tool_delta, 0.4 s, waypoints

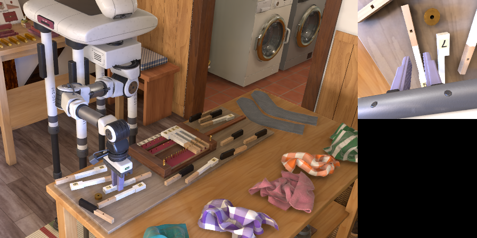R -148 967 1195, 0 100 1, -66 -1 76, 22. Base. Camera 1043, 3 50 87, 100 -7 0

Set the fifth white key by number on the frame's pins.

R500497545501500501500 B500500500
